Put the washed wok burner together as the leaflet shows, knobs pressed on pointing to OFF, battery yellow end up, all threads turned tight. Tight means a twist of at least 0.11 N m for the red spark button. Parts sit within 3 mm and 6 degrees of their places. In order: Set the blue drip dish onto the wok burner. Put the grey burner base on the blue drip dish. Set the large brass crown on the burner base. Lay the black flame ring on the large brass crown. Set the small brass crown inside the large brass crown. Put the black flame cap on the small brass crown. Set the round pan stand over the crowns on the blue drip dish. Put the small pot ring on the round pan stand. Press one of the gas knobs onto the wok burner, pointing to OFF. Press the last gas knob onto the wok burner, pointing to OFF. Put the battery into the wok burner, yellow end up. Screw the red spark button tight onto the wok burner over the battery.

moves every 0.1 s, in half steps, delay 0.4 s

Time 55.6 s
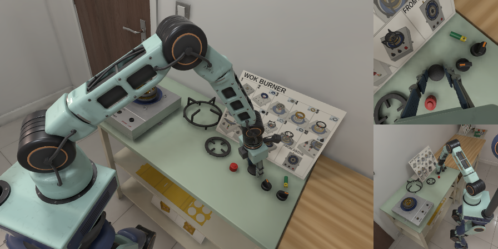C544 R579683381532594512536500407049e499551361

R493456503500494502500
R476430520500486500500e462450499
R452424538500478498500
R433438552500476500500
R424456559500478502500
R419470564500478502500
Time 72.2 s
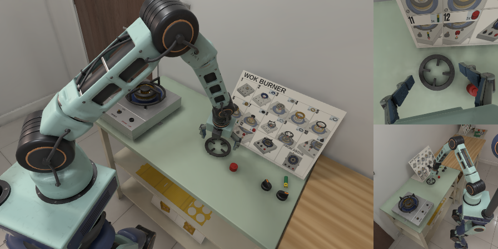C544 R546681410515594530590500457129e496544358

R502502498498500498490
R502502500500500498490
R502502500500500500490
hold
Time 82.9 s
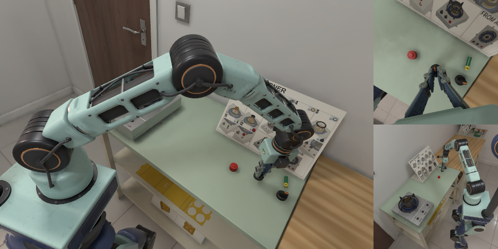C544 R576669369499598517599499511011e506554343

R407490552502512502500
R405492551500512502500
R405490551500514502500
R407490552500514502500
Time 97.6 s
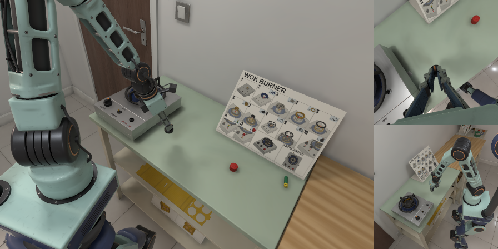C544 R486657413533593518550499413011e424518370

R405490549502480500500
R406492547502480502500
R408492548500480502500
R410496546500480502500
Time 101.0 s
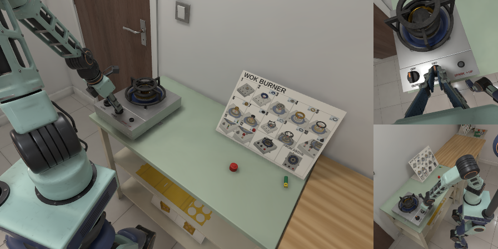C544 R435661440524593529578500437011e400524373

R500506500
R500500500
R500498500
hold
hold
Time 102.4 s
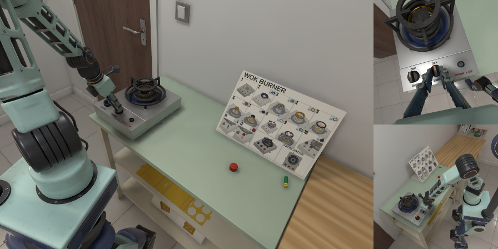C544 R435660440523593528578500437022e400524372

R583472483503496496500
R604488479505494497500
R606498477505494497500
R602502479503496496500
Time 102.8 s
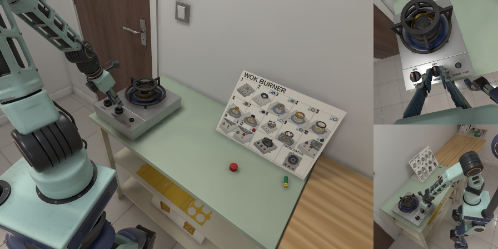C544 R437654440524593529578500437027e401522368

R595504481503496496500e568496507
R587506482502496498500e564498504
R577506482502498498500e565500502
R572506485501496496500e566500496
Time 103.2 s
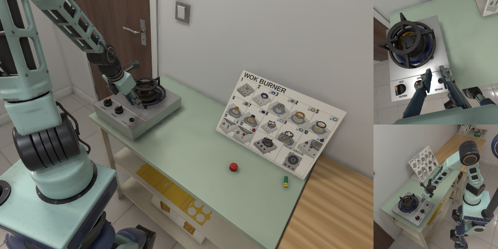C544 R461651434524591533581500441027e420516365

R572506485501496496500e567502492
R572506483502498498500e569504489
R572506483502498498500e570506483
R575506482502498498500e571508479
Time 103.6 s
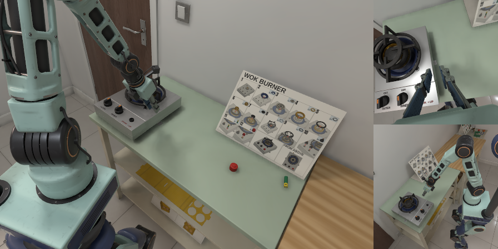C544 R478653431524591535582500443027e435516365

R577506478502498498500e572510475
R580506476502496498500e573512469
R591508472502496498500e578518462
R600510468502496498500e584522455
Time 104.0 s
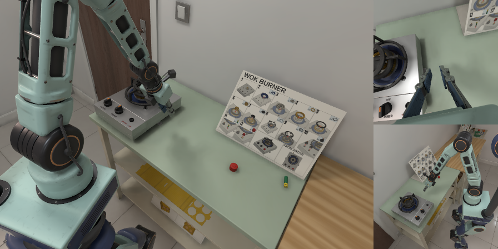C544 R494654427524590537584500445027e450517362

R603512462504496499500e583526449
R601510460505496497500e576530445
R600510458503496496500e568532442
R598510453503494496500e564536439
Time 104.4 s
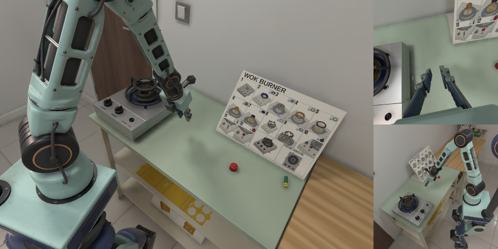C544 R513656422524589539586500448027e467521354

R596512453505494497500
R595512451
R593512448502496498500
R592510446503494496500
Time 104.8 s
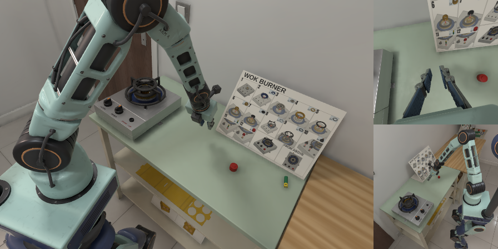C544 R535658413524587543588500452027e483528341

R590510442505496497500
R589512439505496497500
R585512439503496496500
R583512436502496498500
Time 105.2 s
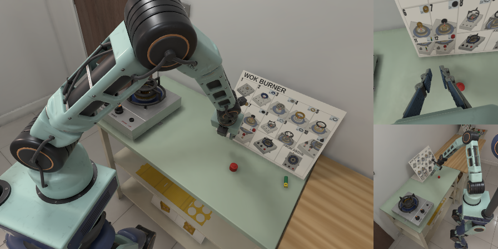C544 R556661402523586546589500455027e494537329

R582512432502496498500
R580512432505496497500
R578512431505496497500
R578514429502496498500
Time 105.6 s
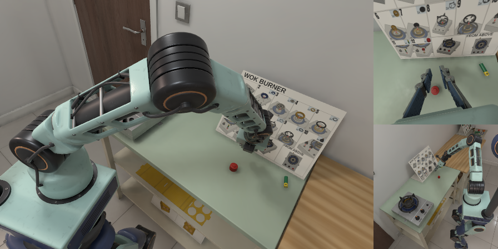C544 R575663388522584549591500458027e501549317

R578518431502496498500
R573524436503496496500
R559526448503496496500
R539526467
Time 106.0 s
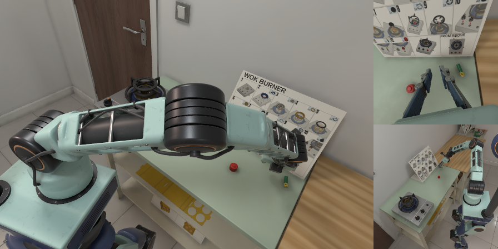C544 R590665374521583552592500461027e506559310

R521516486500500498500
R507506497500500498500
hold
hold
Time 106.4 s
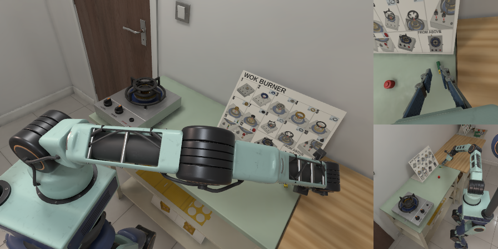C544 R605671361520581555594500465027e512578307

R505524507500500500500
R510548512
R508554510
R504544503500500500473
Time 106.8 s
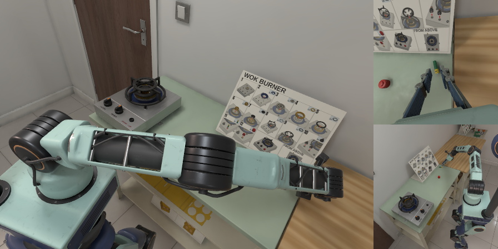C544 R606672361521581555594500465027e513579307

R500526500
R500510500
hold
hold
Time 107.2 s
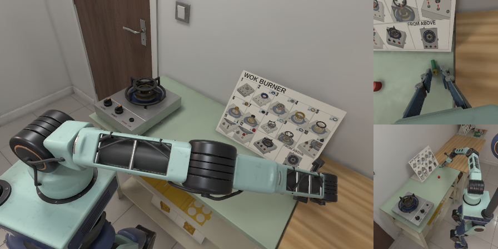C544 R607682362520581555594500466026e515588310

hold
hold
R498482500496502501500
R491458502493504503500
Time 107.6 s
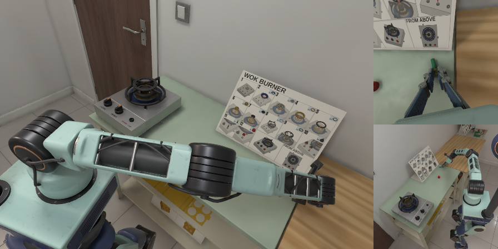C544 R607683362520581555594500466013e515589310

R464444518486510508500
R435452530477516514500
R413464541474520518500
R404476543476520518500
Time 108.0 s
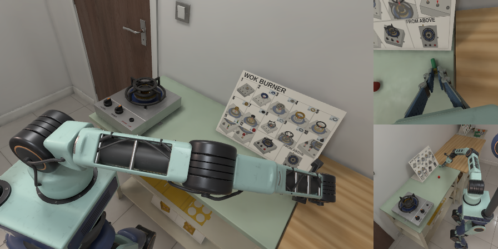C544 R607679363520582553593500464013e514583310

R403484541476518520500
R402484543478516520500
R402484545478516520500
R402486545478518520500
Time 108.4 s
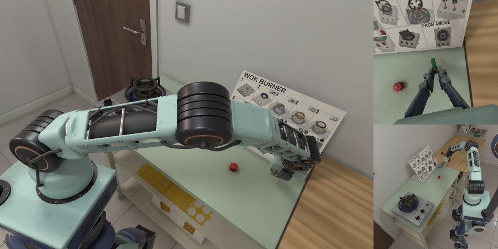C544 R589671370517592535587503451013e508558322

R402486547478518520500
R402486547480516521500
R402484545479516523500
R400484544481516523500
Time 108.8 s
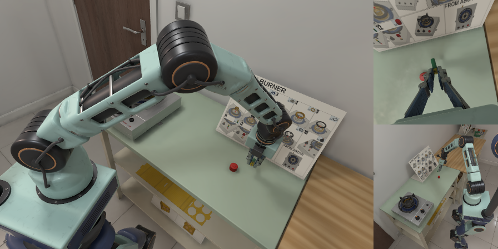C544 R568667380507598518579506439013e499544340

R400486546481516523500
R402486545481518523500
R402486547481518523500e485500538
R400484544483516523500e487504534
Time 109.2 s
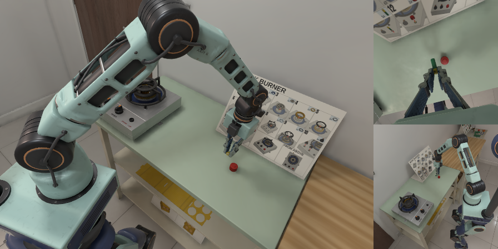C544 R546664389493600503570507428013e491538354

R400486544483516523500
R400484546485518526500
R402484547485518526500
R402484545485518526500
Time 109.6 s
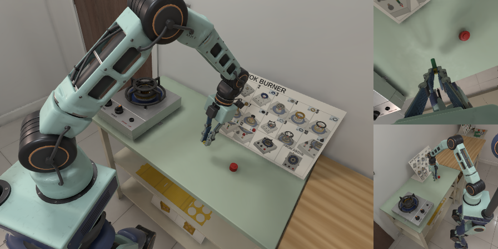C544 R527661398478597492560507420013e488537361

R402486545485518526500
R402486545487518526500
R402484545489518526500
R400484544489518526500
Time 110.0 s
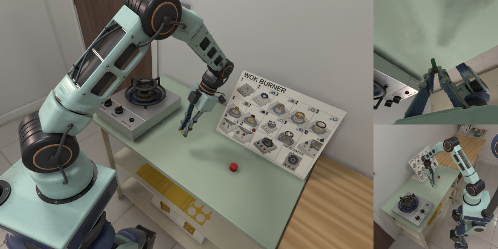C544 R502657409457589484545506411013e484539371

R400484544487518526500
R404486545489518526500e505518519
R408490544491518527500e509522518
R418496537491518525500e509526518
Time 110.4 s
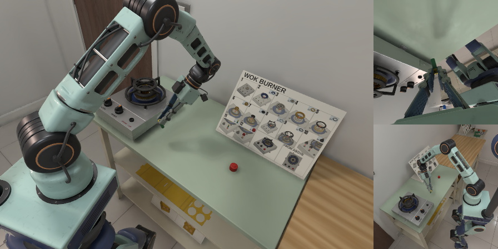C544 R480653419439577482532504405013e483542377

R447508524492512519500
R478516508496506509500
R496514501
hold
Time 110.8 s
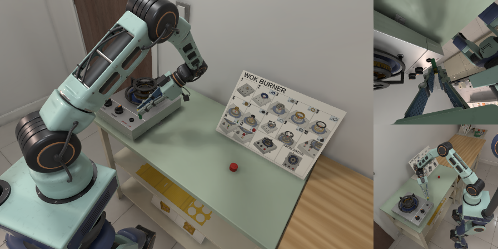C544 R462651428425564485520501402013e483546381

R502502500
R502502500
hold
hold
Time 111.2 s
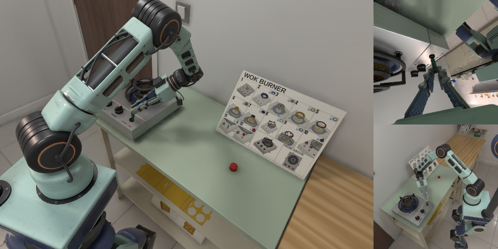C544 R457653430420559487516499401013e485550383

hold
R492506500496500501500
R486512501494500501500
R487516502
R496518501498500500500
R502522500
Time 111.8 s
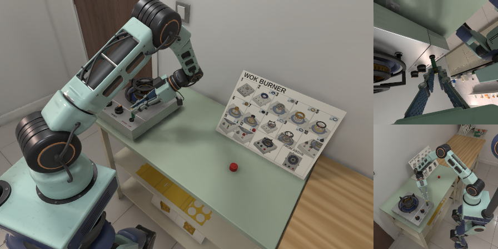C544 R457654430420559486516499401013e485551384

R502528500
R500530500
R500524500
R500514498
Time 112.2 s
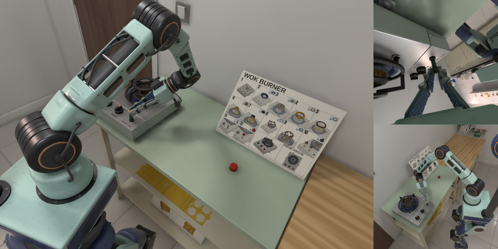C544 R455657430420558484516496401013e485554386

hold
R500500500
hold
R500500500500500500510
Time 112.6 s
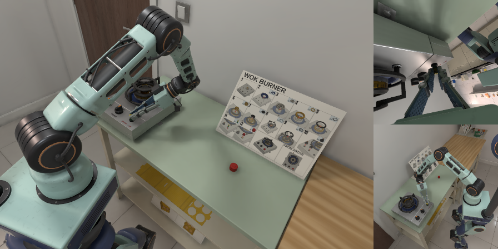C544 R455663430420558484516496401013e486557388

R500500500500500500509
hold
hold
hold
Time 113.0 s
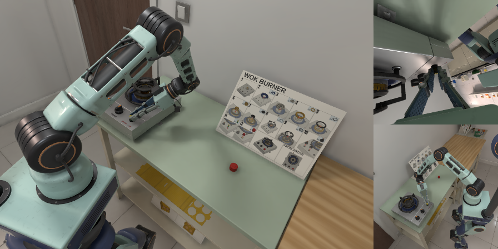C544 R455663430420558484516496401014e486557388

hold
R502480498500496498500
R511460494503490494522
R536462484506476489500
R560478471509462483500
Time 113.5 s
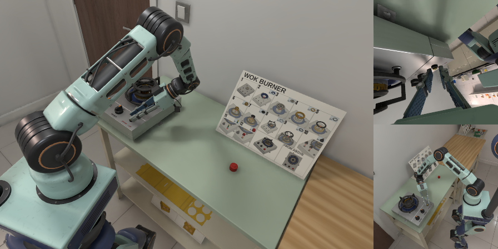C544 R455663430420558484516496401022e486557388

R578490464514456482500
R585496459514456480500
R591504458514458480500
R593506459514456480500
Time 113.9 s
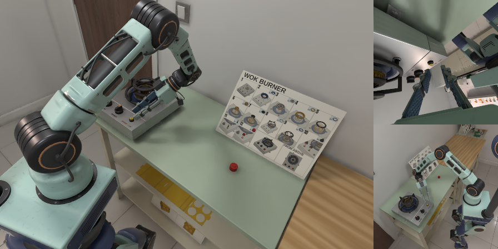C544 R463656426429566474533499406044e483551386

R596508457514456480500
R596510457514456482500
R596510457516458483500e507480473
R596510457517458485500
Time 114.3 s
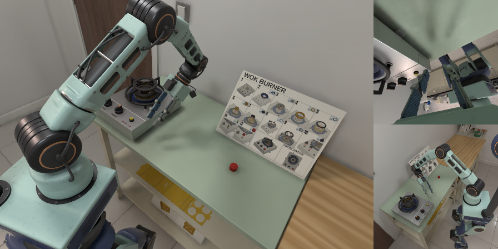C544 R480656418447577464558502419044e482548385

R596508457519458487500
R596510457520456490500
R593510459522458492500
R596510457522458494500
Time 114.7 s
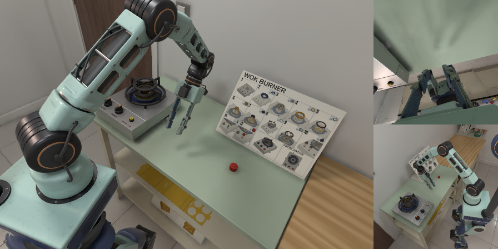C544 R501659409470587460581501442044e482545380

R596510457521456496500
R593510459523456498500
R593512459525456499500
R591514460523458498500
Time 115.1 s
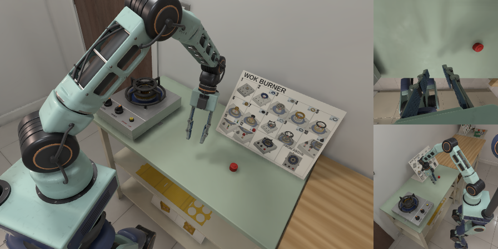C544 R525661398489595470597503475044e486540369

R587518461523458498500e540518430
R578520464523458498500e540524426
R558522472518466499500
R536520484513476498500
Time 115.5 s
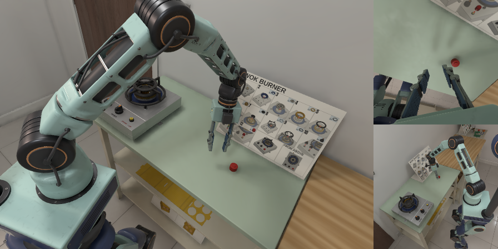C544 R545664389498599485600504509044e493541356

R517512495506488499500
R504506499
hold
hold
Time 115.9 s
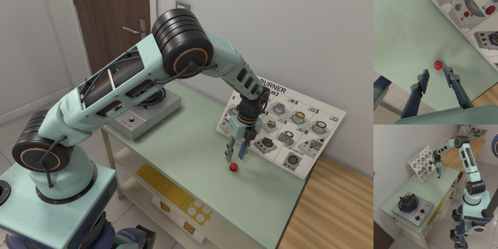C544 R558669383500600499594500534044e501546343

hold
R500514500
R500530500
R498542500
